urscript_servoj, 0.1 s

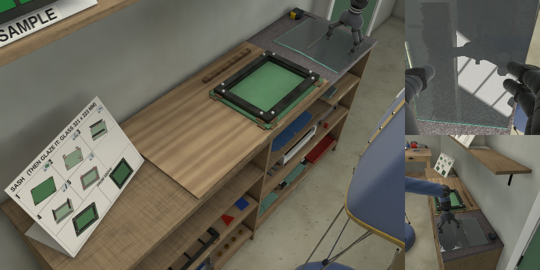R joints 103 97 -119 89 -68 -3 -85, 474 -901 51, 10 -3 -99, -97 22 -11, 108, tips 0 -70 177, 15 60 178, -15 61 178. Torso joints 805. Base. Camera 163 823 1124, 37 -58 -73, -84 -54 0
servoj([1.7979, 1.6986, -2.0797, 1.5553, -1.1793, -0.0485, -1.4867])
rq_move(74)
set_thumb([0.000, -0.070, 0.177])
set_index([0.015, 0.060, 0.178])
set_middle([-0.015, 0.061, 0.178])
set_torso([0.805])
set_base([0.000, 0.000, 0.0000])

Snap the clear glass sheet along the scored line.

servoj([1.8358, 1.7651, -2.1152, 1.6068, -1.1543, -0.0810, -1.5063])
rq_move(104)
set_thumb([0.000, -0.061, 0.177])
set_index([0.015, 0.049, 0.178])
set_middle([-0.015, 0.050, 0.178])
set_torso([0.810])
